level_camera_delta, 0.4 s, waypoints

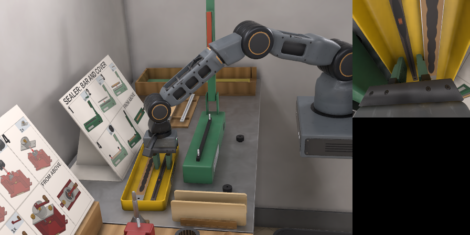R -92 692 1161, 1 100 0, -99 1 14, 26. Base. Camera 1559, -3 42 91, 100 8 0

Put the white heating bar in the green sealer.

R515411508500500500520 B500500500
